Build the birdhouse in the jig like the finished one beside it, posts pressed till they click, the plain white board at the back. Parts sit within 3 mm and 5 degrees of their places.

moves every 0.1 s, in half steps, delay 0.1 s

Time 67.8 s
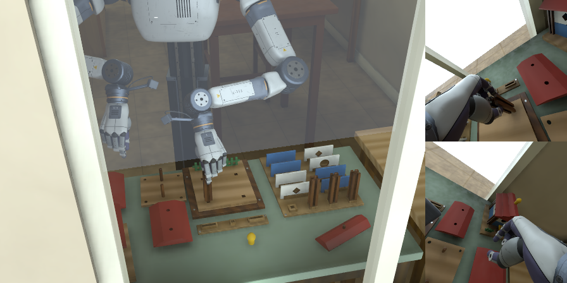C535 R427713551500600500494500400011t515528625i515565625m506543574r490540566l479539559e351658610 L484736546500600496467503594005t513465624i518433625m506457574r490460566l478461559e550689612

L500510500
L500510500
L500508500
L500504500
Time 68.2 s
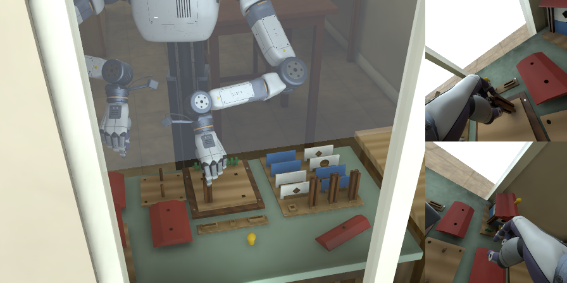C535 R427713551500600500494500400011t515528625i515565625m506543574r490540566l479539559e351658610 L484738546500600496467503594005t513465624i518433625m506457574r490460566l478461559e550690612

hold
hold
L500508500
L500516500
L499520502
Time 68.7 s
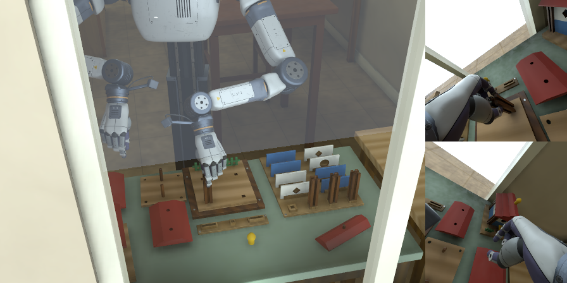C535 R427713551500600500494500400011t515528625i515565625m506543574r490540566l479539559e351658610 L484739546500600496467503594005t513465624i518433625m506457574r490460566l478461559e550690613

L499524502
L502530501i500503499e498502501
L502536501
Lt501495499
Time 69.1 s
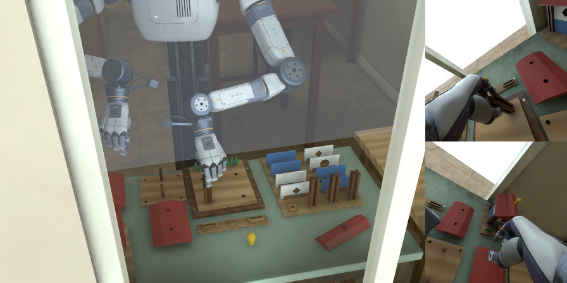C535 R427713552500600500494500400011t515528625i515565625m506543574r490540566l479539559e351658610 L484740546499600495467504594005t513465624i518434625m506456572r490460566l478461559e550691613

hold
L499524502
L499514502
L499508502
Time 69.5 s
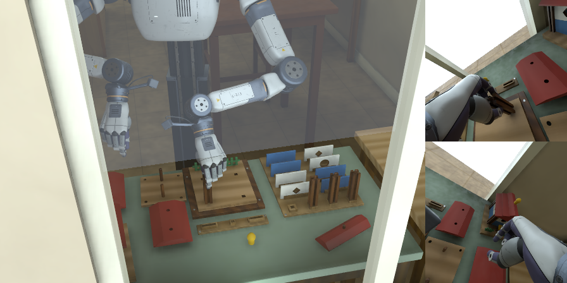C535 R427713552500600500494500400011t515528625i515565625m506543574r490540566l479539559e351658610 L484740546500600494467505594006t513467624i518435624m506456571r490460566l478461559e550690613

L499502502
L499502502
hold
hold
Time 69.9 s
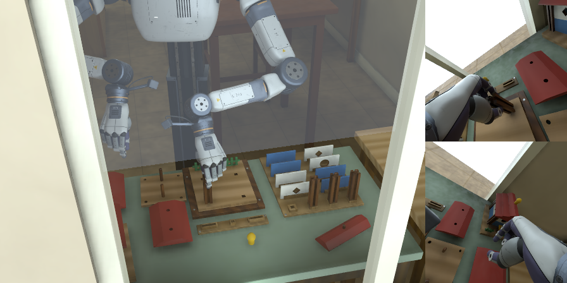C535 R427713551500600500494500400011t515528625i515565625m506543574r490540566l479539559e351658610 L484740546500600496467504594006t513466624i518433625m506456573r490460566l478461559e550690613

Lt500497500i500502500m500500501
L500502500t500501500i500501500m500499500
Lt500502500i500498500m500499500
Lt500504500i500496500m500501500
Lt501517499i500488500m500501501
Lt501518500i498485501
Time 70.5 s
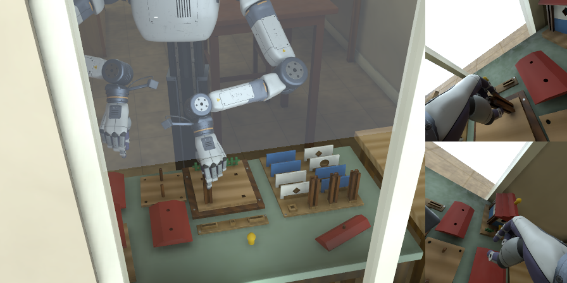C535 R427713551500600500494500400011t515528625i515565625m506543574r490540566l479539559e351658610 L484740546499600496467503594011t513469625i518430625m506456573r490460566l478461559e550690613

Lt502513500i498491501m500500502
Li498500500
hold
hold
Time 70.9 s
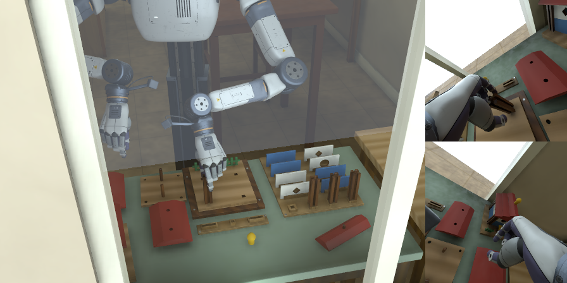C535 R427713551500600500494500400011t515528625i515565625m506543574r490540566l479539559e351658610 L484740547500600496467503594031t515484625i516420626m506457574r490460566l478461559e550690613

L500502500
L500500500i499500500m499500502
L500494500
L500486500
L500470500
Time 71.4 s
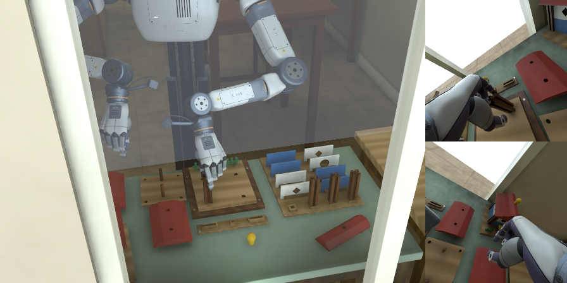C535 R427713551500600500494500400011t515528625i515565625m506543574r490540566l479539559e351658610 L484739547500600496467503594030t515485625i515422625m506457575r490460566l478461559e550690612

L500454500m500500499
L515450498
L538460496e535476499
L570474495e559470512
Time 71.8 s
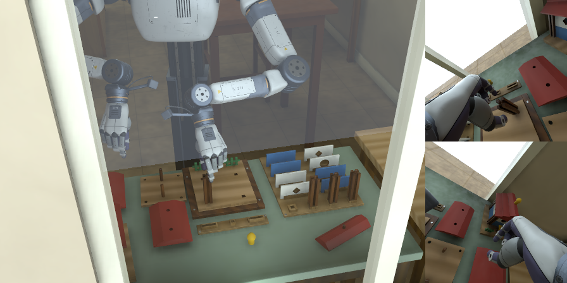C535 R426713551500600500494500400011t515528625i515565625m506543574r490540566l479539559e351658610 L486731546500600496467503594030t515485625i515422625m506457575r490460566l478461559e551688611

L595486493502502501500e576466525
L610494491e583466538
L617496491502502501500e583462544
L619496491e578456547
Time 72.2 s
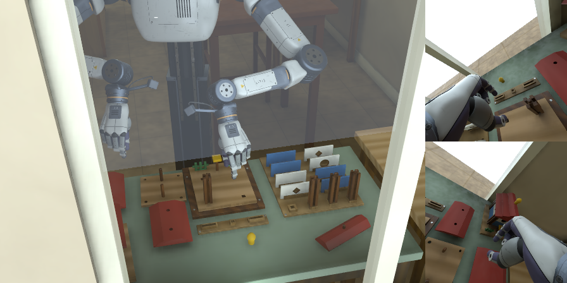C535 R427713551500600500494500400011t515528625i515565625m506543574r490540566l479539559e351658610 L505728545499600497468502595030t515485625i515422625m506457575r490460566l478461559e565682616

L619496491502502499500
L619498491
L621498492
L619496491502502501500
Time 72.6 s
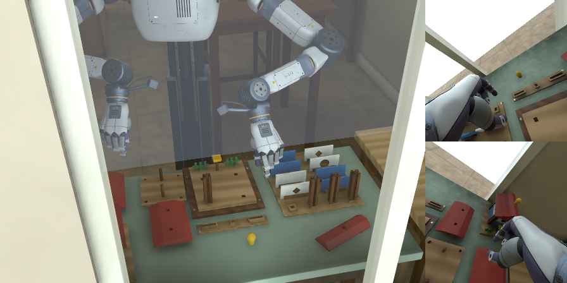C535 R427713551500600500494500400011t515528625i515565625m506543574r490540566l479539559e351658610 L528728544500600498469501595030t515485625i515422625m506457575r490460566l478461559e579673625

L616496493
L608498493
L597500494e532458528
L581504493500502500500
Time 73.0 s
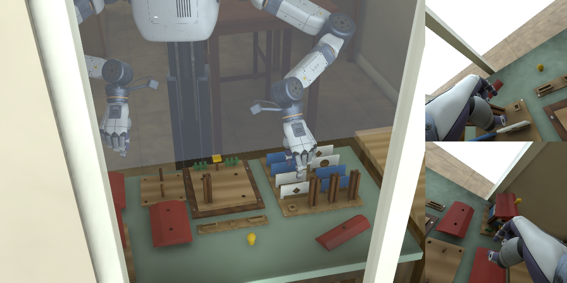C535 R427713551500600500494500400011t515528625i515565625m506543574r490540566l479539559e351658610 L550727542500600499470500595030t515485625i515422625m506457575r490460566l478461559e588665633

L568506494
L549512497
L532516498
L516514500501500498500
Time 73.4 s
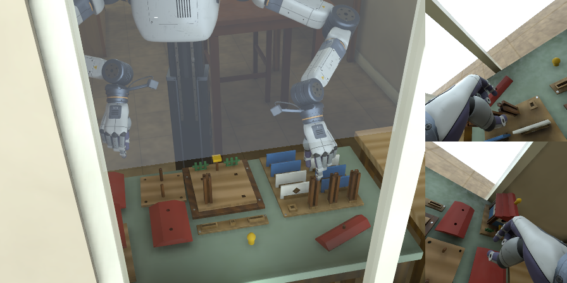C535 R427713551500600500494500400011t515528625i515565625m506543574r490540566l479539559e351658610 L562729541499600499471500596030t515485625i515422625m506457575r490460566l478461559e592660637

L506508500
hold
hold
hold
L500514500t500494500i500510500
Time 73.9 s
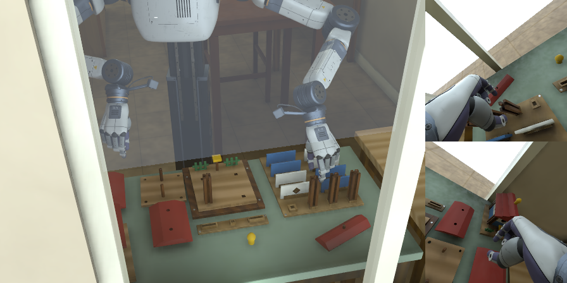C535 R427713551500600500494500400011t515528625i515565625m506543574r490540566l479539559e351658610 L563730541500600500471500596030t515485625i515422625m506457575r490460566l478461559e592660637

L500530500
L500540500i500505500
L499536498t500495500i500504500
L500528500t500499500i500502500
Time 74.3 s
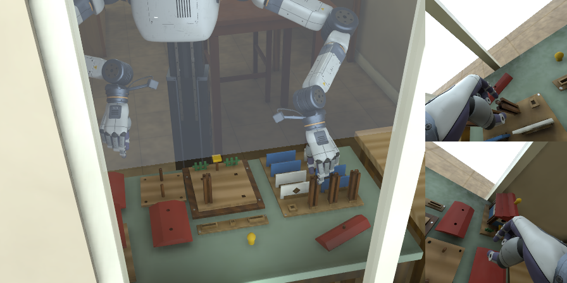C535 R427713551500600500494500400011t515528625i515565625m506543574r490540566l479539559e351658610 L563735541500600500471500596021t515479625i515430625m506457574r490460566l478461559e591662637

L500522500t501495499i501507499m501500498r500500498l501500499
L500514500t500499500i500501500m500499500r500500499l501500500
L498508499t500495499i500504499m500499500
Lt499499500i499498500r500500501
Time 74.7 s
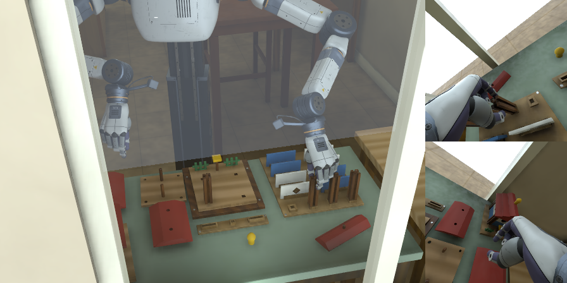C535 R427713551500600500494500400011t515528625i515565625m506543574r490540566l479539559e351658610 L563739541500600500471500596015t515475624i516434625m506457573r490460565l479461559e590664636

Lt500499500
Lt500501500
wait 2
Lt499498501i501502500
Lt500495500i502504499
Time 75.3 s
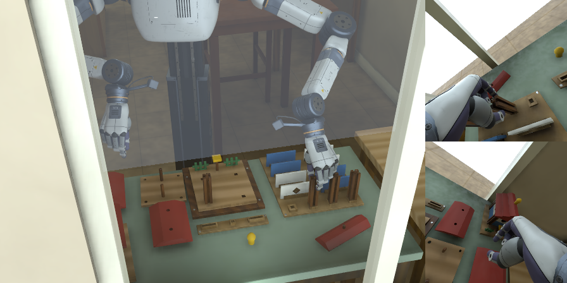C535 R427713551500600500494500400011t515528625i515565625m506543574r490540566l479539559e351658610 L563740541500600500471500596016t515475624i515432625m506456574r490460566l479461559e590664636

Lt500495500
Lt501493499i502504499
Lt501494499i501504499
Lt500492499i501504499
